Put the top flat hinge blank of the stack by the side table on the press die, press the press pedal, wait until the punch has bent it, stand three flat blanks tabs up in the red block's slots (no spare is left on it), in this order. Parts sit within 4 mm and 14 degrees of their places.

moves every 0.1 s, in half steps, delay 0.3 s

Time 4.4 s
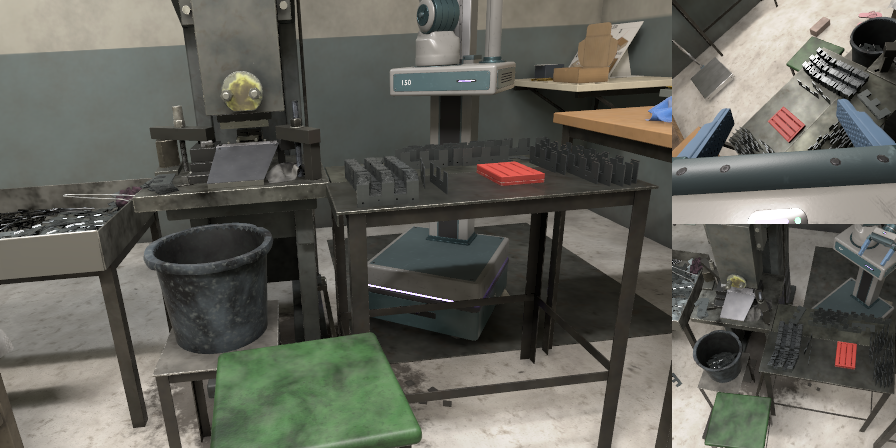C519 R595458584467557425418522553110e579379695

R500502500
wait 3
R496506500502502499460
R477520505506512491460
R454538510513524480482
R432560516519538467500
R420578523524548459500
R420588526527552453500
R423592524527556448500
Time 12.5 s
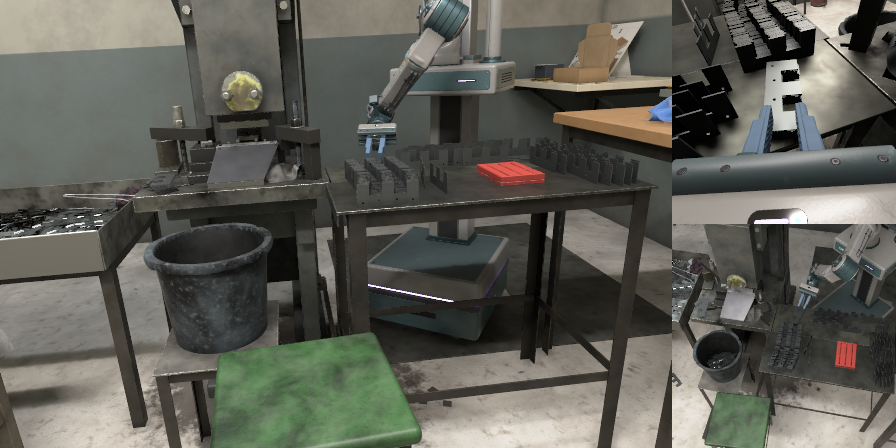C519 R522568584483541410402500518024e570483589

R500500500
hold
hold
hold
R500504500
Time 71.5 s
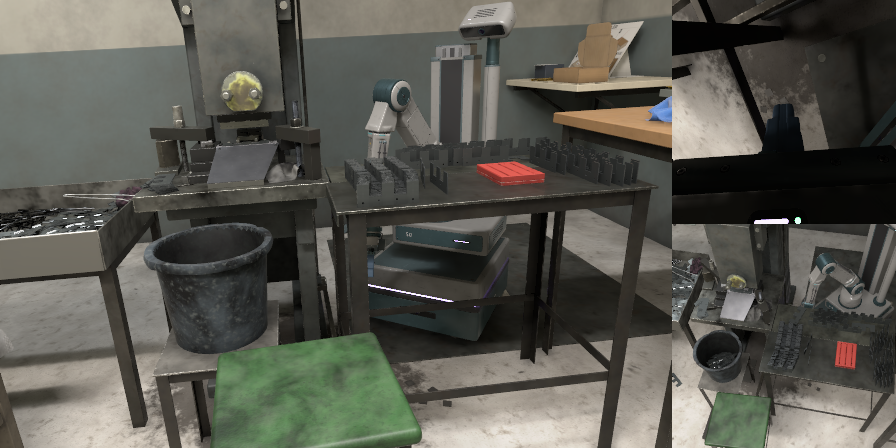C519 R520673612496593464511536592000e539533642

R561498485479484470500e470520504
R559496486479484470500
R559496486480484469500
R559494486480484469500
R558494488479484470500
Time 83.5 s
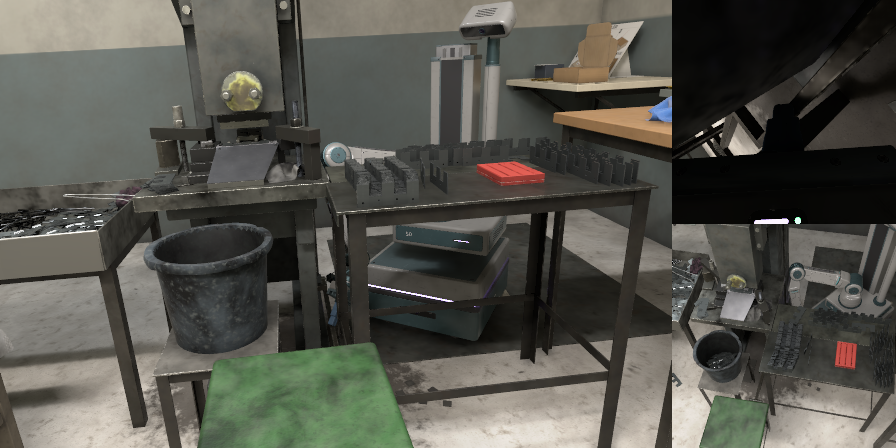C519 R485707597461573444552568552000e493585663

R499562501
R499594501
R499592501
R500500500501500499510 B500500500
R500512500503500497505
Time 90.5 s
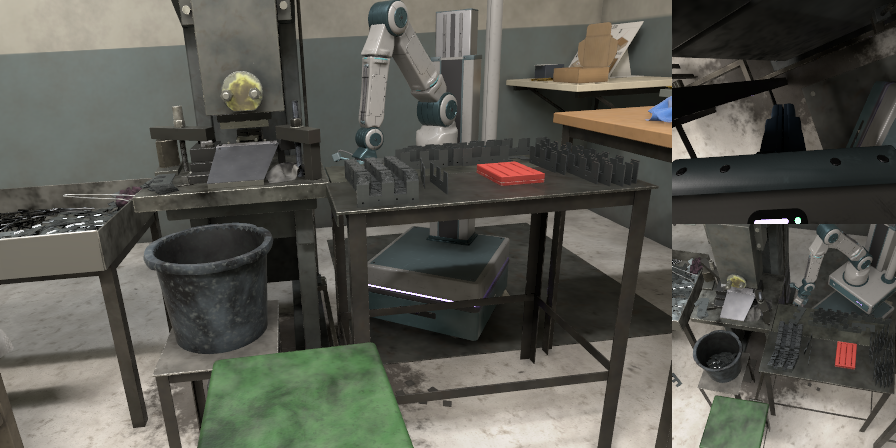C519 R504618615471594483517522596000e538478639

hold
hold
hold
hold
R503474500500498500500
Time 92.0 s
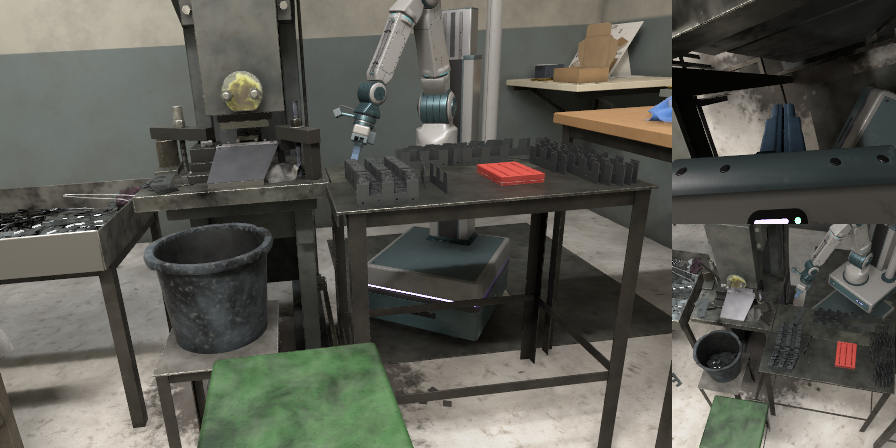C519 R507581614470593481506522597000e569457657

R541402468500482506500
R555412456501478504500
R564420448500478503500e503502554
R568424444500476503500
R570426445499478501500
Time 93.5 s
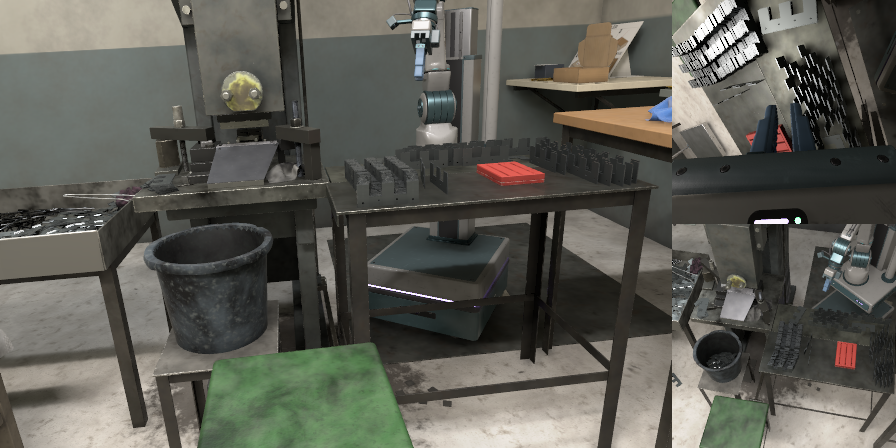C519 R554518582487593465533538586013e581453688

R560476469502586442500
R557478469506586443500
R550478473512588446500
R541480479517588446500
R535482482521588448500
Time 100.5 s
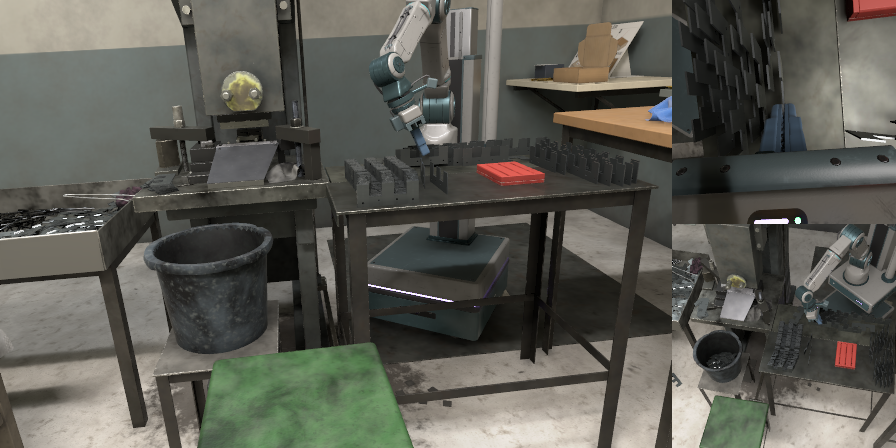C519 R554564565542591504509500400001e568470630

R538464476500530500500
R544490471500538500500
R547504468503540500500
R545504469500540500500
R545502469500540500500e531492511
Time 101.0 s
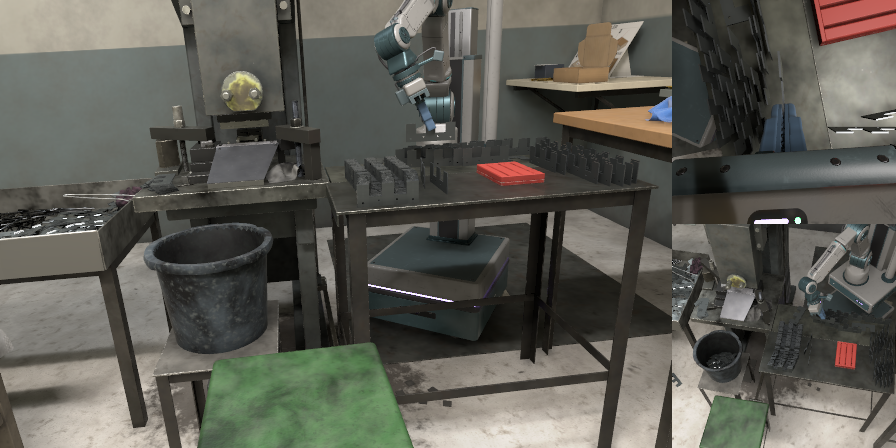C519 R558549563542591499498499400001e572465637

R545500469500540500500e532492510
R547502468500540500500
R545504469500540500500
R545504469500540500500
R545502469500540500500
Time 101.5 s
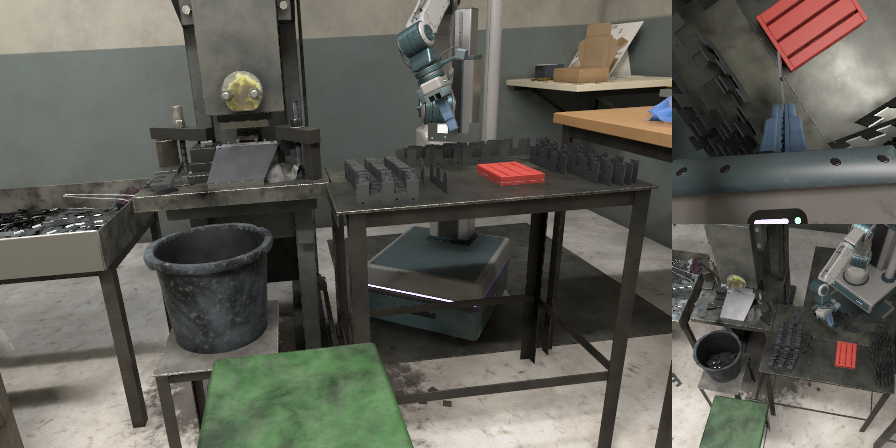C519 R571549553538591484459501409001e579463639

R544502471500540500500
R544502471500540500500
R544502471501540501500
R544502471501540501500
R544504471500540500500
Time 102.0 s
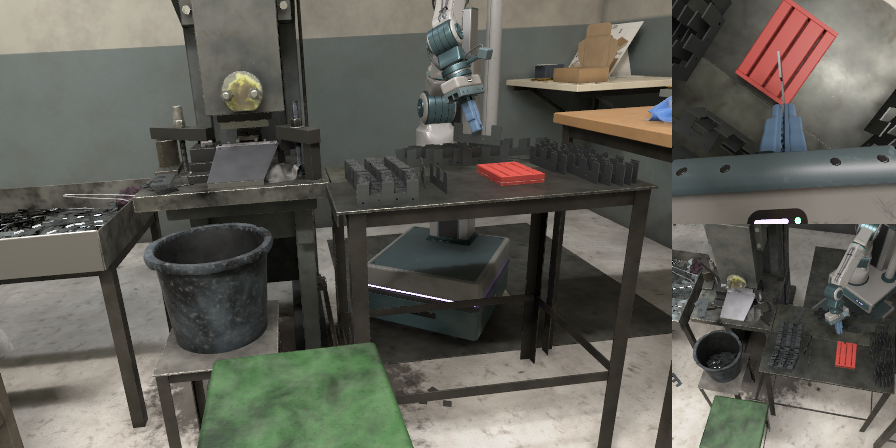C519 R583550545529591472428501430001e586462641

R544502471500540500500
R544502471500540500500
R543506472500540500500
R538516473501536501500
R533530479504530501500
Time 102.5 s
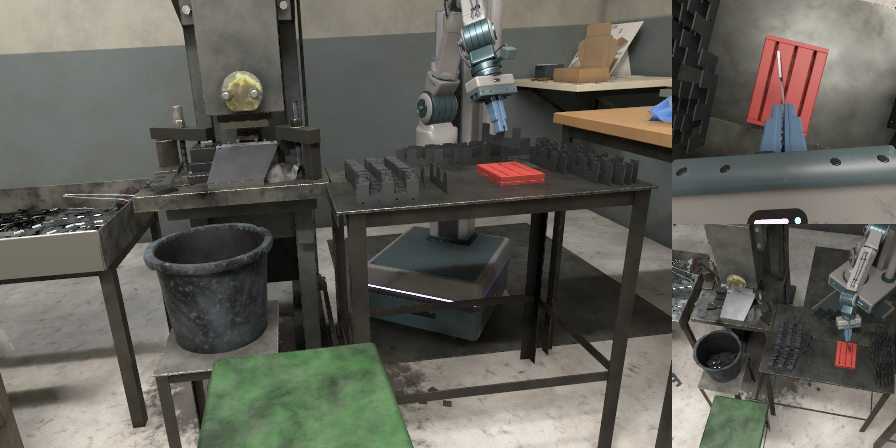C519 R595550537516592464408501461001e596464639

R520542486504518501500
R506544494504506501500
R499528499
R497512500501500499500
hold
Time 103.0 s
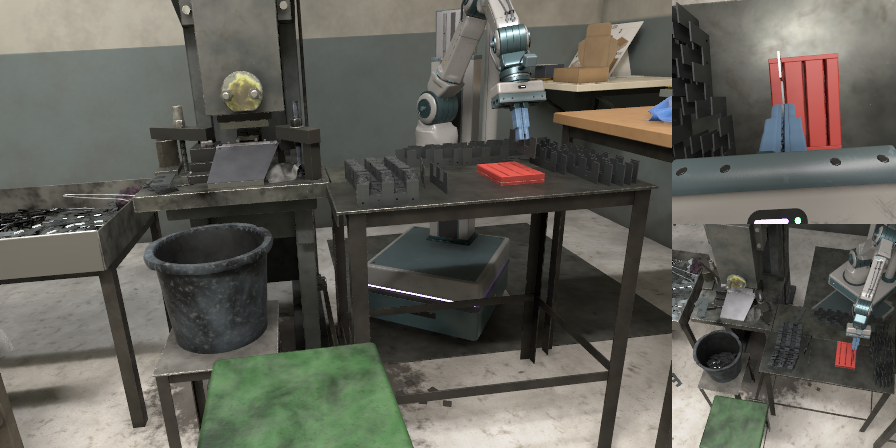C519 R604555531504593463401500488001e607469634

hold
hold
hold
R501510499
R501520499
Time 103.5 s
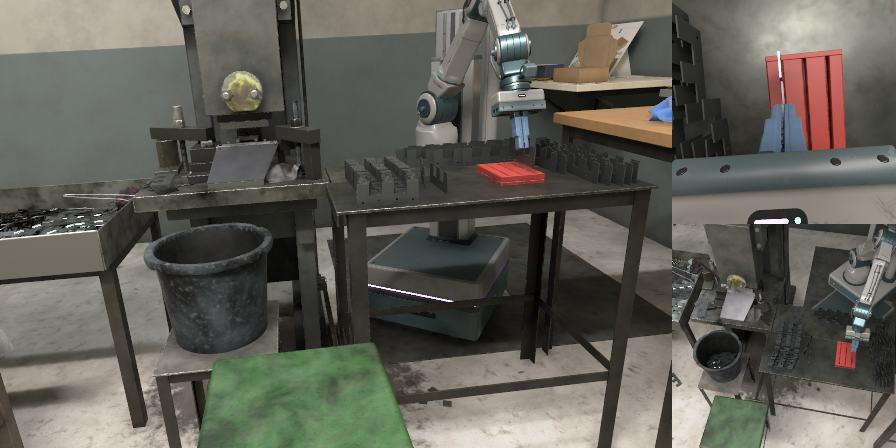C519 R604559531504593465401500489001e608471632

R501522499
R500516500
R499510499
R500508497
R500504494
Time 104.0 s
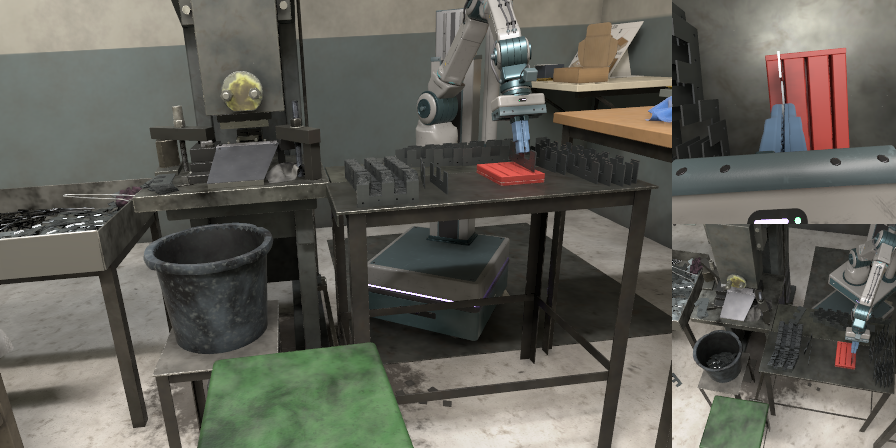C519 R604562531504593465401500489001e608471631

R500502494497498500500
R500504497493498499500
R500506503490500499500
R500508503492500500500
R500508503494500500500
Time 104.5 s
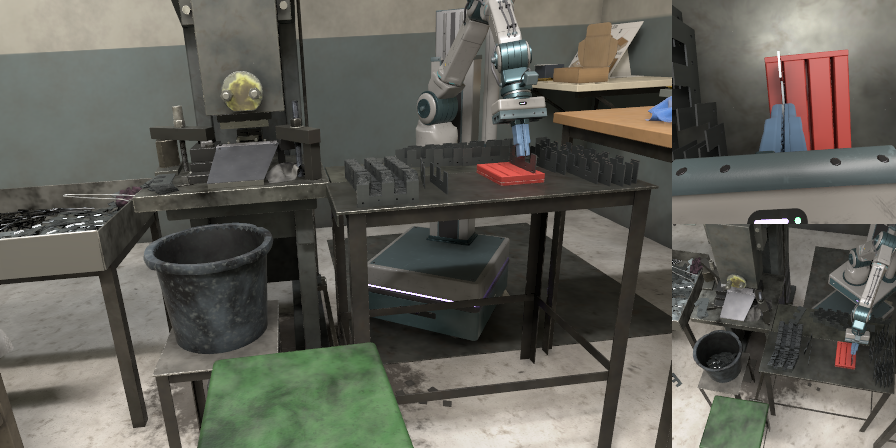C519 R604563530504593464401500488001e608472630

R500510503
R500510503
R500510503
hold
R500504500
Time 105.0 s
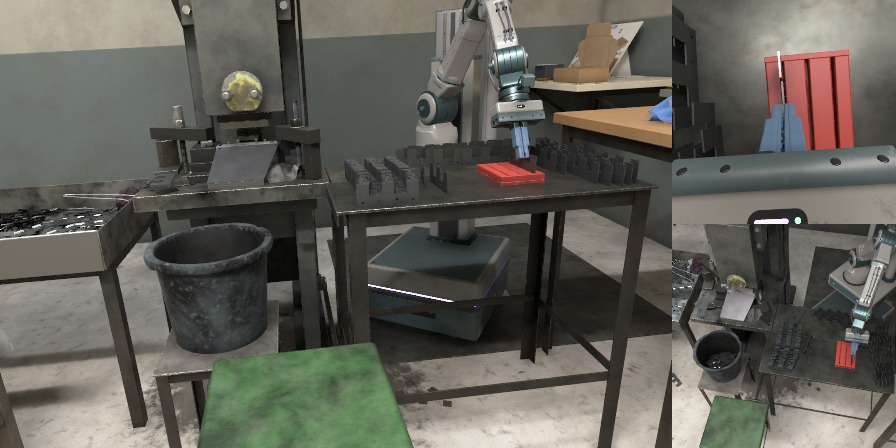C519 R604565530505591459401500488001e607471632

hold
hold
hold
hold
hold
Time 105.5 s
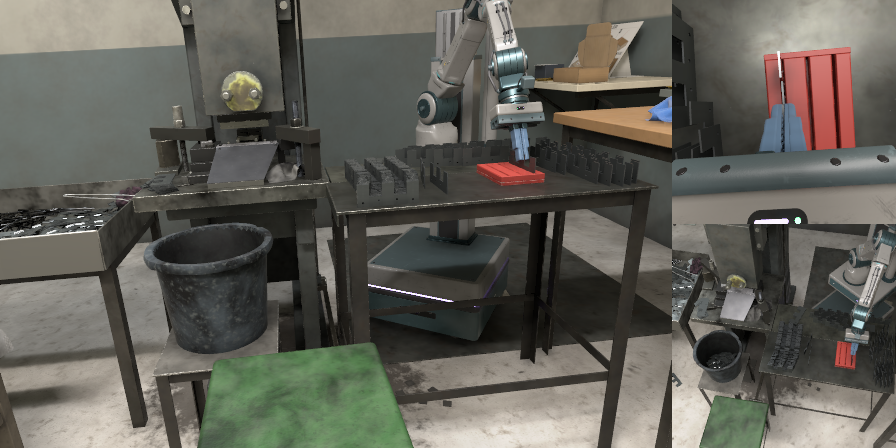C519 R604566530505591459401500488001e607471632

hold
hold
R500504500499500499512
hold
hold
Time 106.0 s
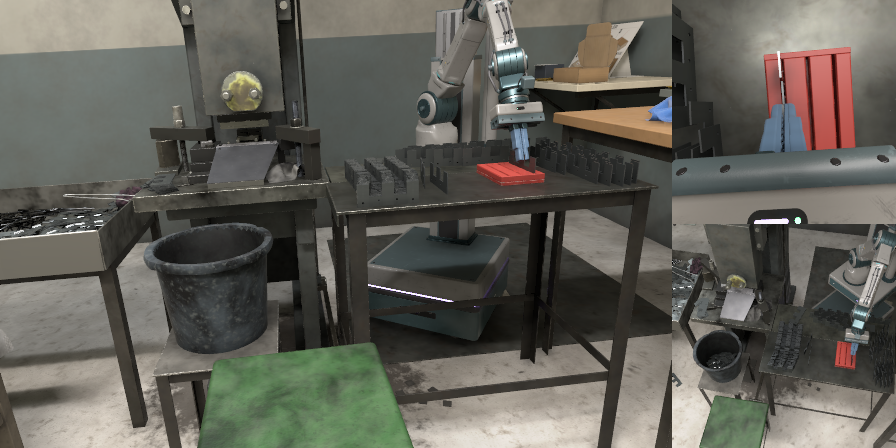C519 R604566530505591459401500488001e607471631

hold
R500490500
R500468500
R492452497
R473446493
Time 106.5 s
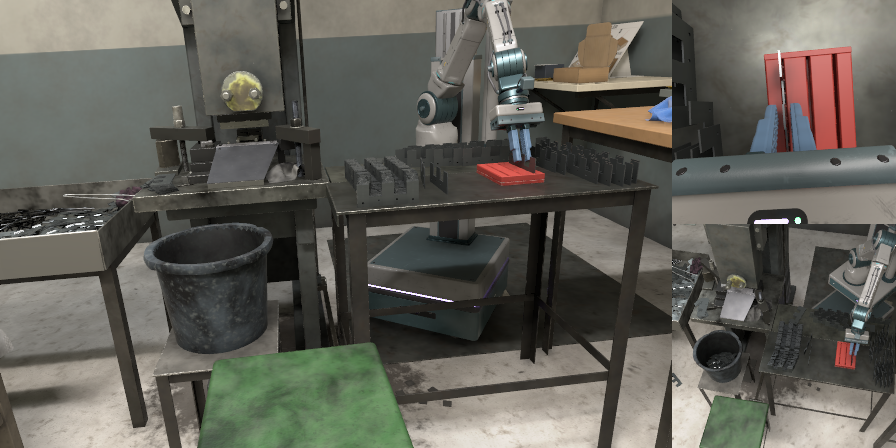C519 R604566530505591459401500488013e607471631

R449454486
R425470478
R408484473
R401490471
R404490471499500501500
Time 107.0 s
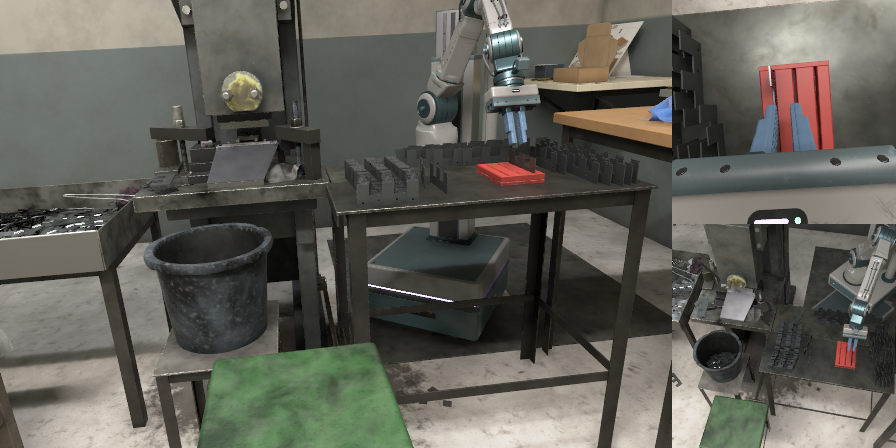C519 R599555529505591458401500488013e604468634

R410492474
R421492477
R441494483
R463496489
hold
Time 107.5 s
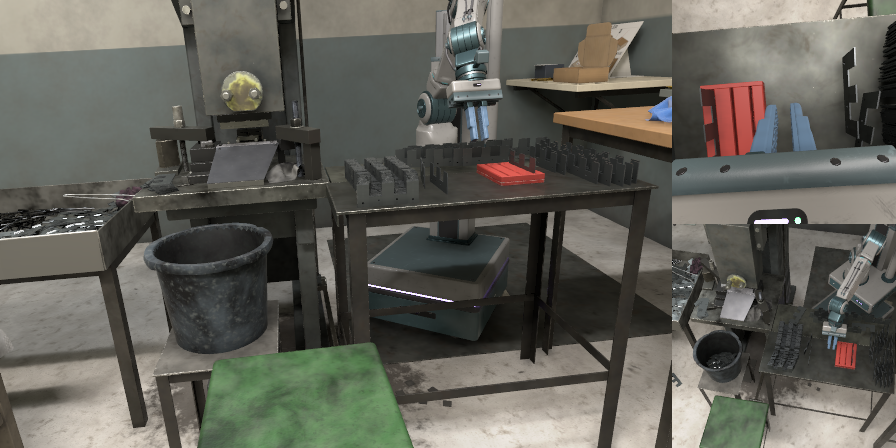C519 R574551521505591458401500488013e594471627

R496502499
hold
hold
hold
hold
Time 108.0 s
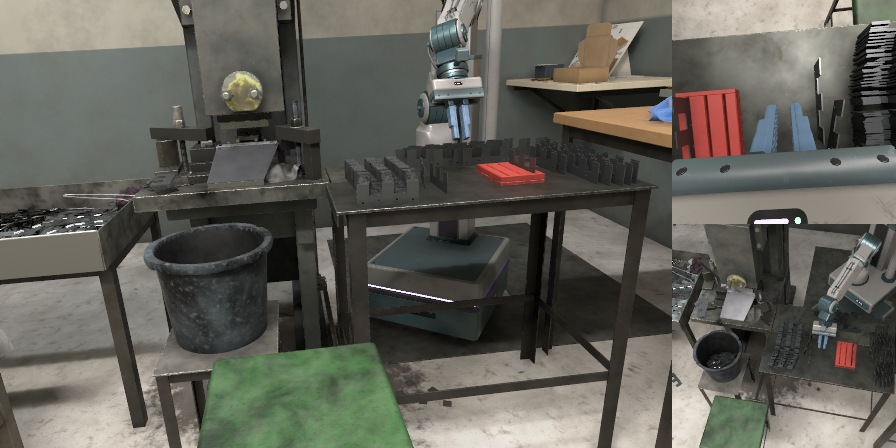C519 R566549519505591458401500488013e590473624

hold
hold
hold
R482514496
R462528490500502500500
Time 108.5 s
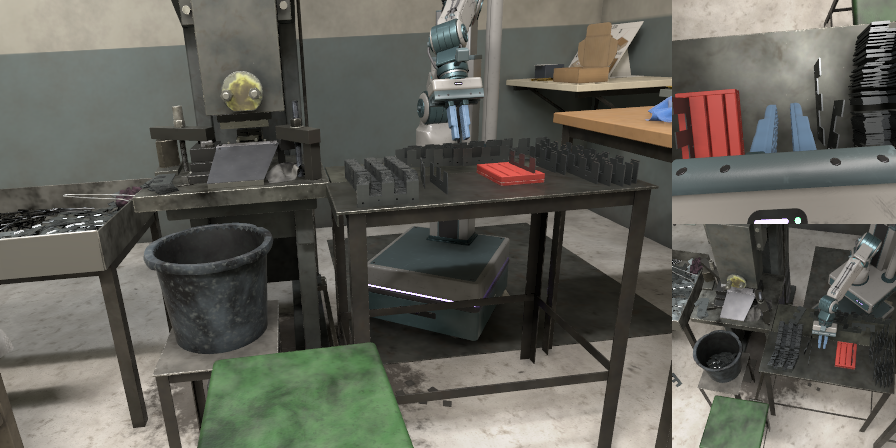C519 R566550519505591458401500488013e590473624

R445542484
R444548483500502500500
R456552487
R479550493
R493546499
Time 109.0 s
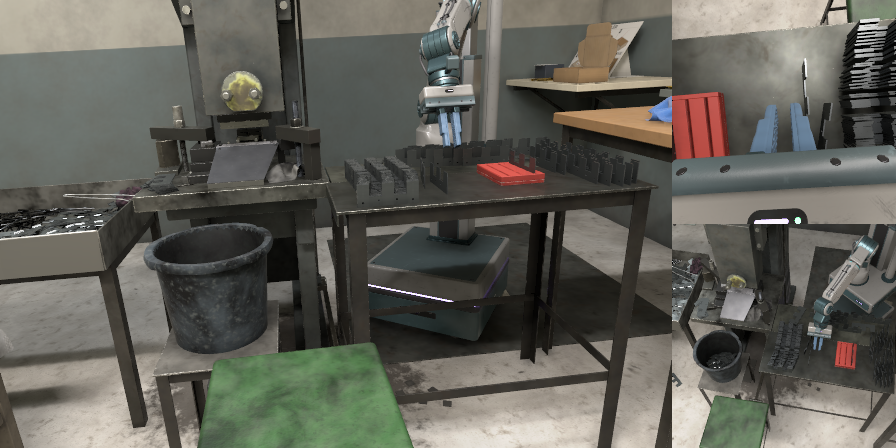C519 R559554517504591458401500489013e586476620

R497540500
R499526501
R500514500
R500506500
hold
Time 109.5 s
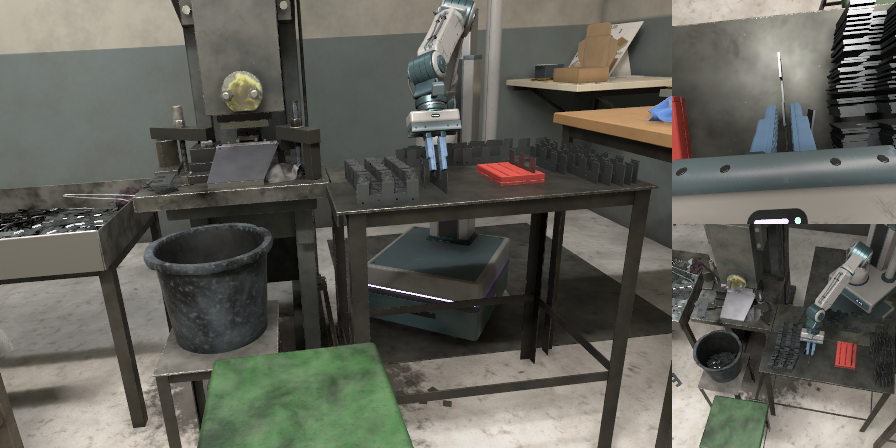C519 R552566515504591458401500490013e582481614

R503502500500500500487
hold
hold
hold
hold
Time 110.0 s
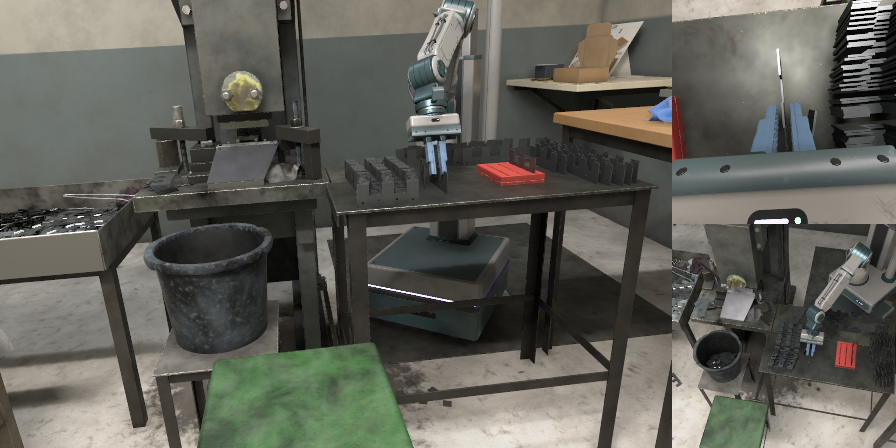C519 R553568515504591458401500490001e582482614

hold
hold
R499484501
R499464501
R500444500
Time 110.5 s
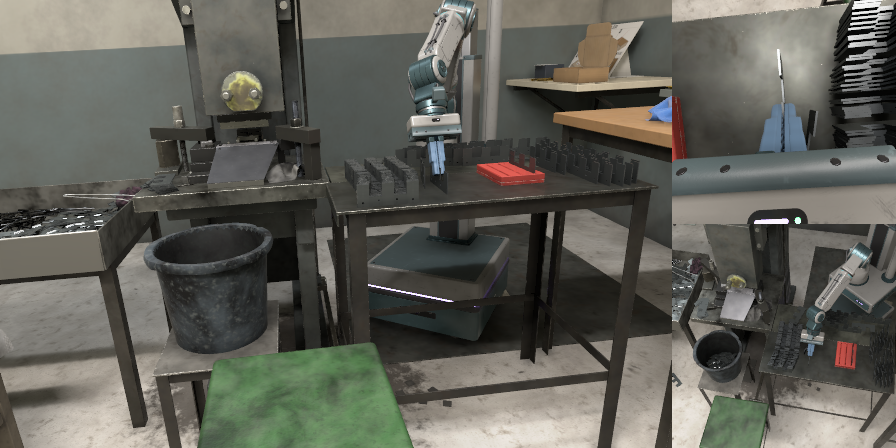C519 R553568515504591458401500490001e582482614

R504438501
R520434509
R545442517501498499500
R573466526
R590492532503500500500
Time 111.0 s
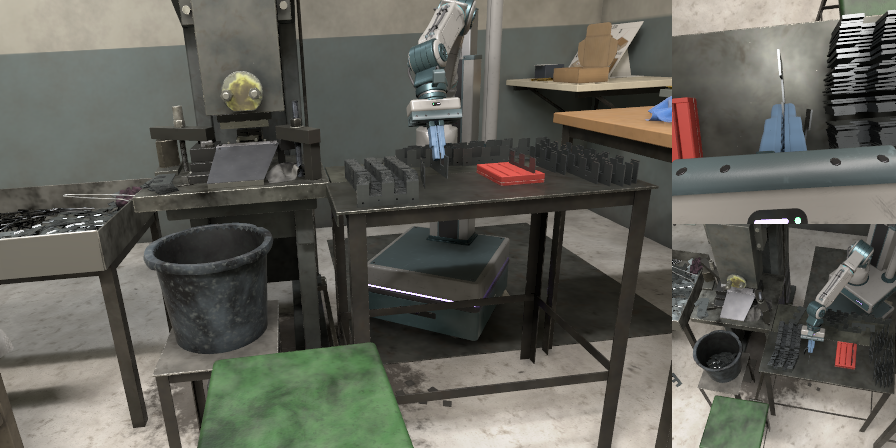C519 R553558515504591458401500490001e583479617

R600504533
R599504534503500500500
R600504536503498500500
R596506534
R582520529504500501500
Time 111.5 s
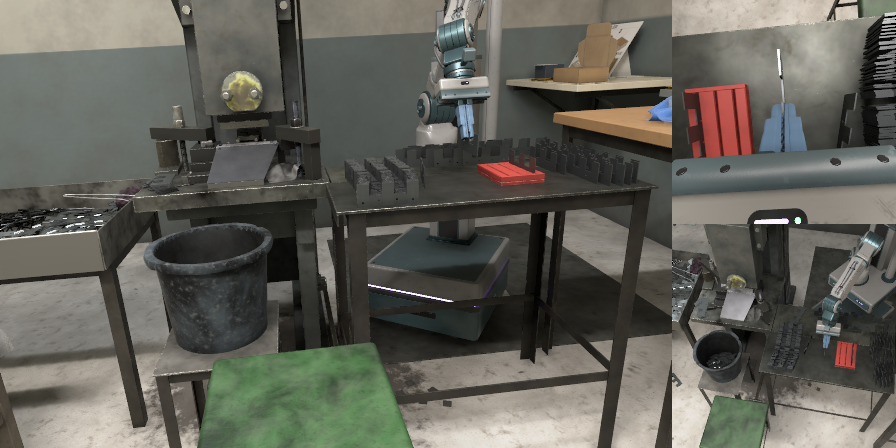C519 R572550522505591459401500489001e593472626

R562534520506500500500
R535544510506500500500
R511542503506500500500
R500526500
hold
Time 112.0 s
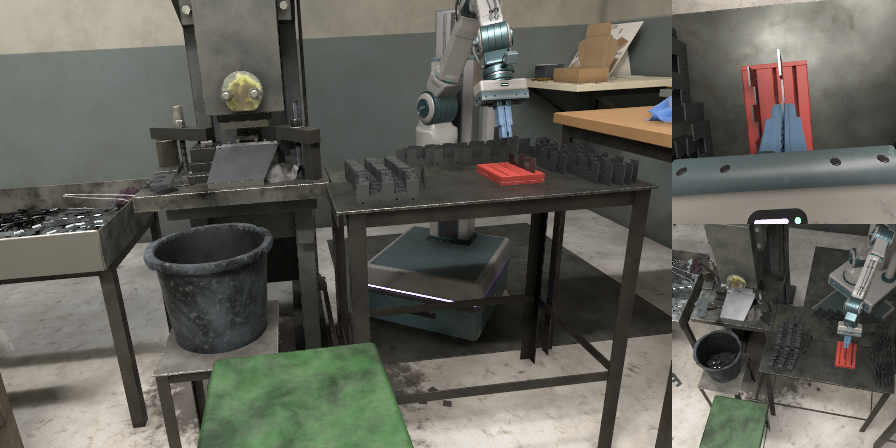C519 R595553530504593462401500489001e603469633

hold
hold
hold
hold
R500512500
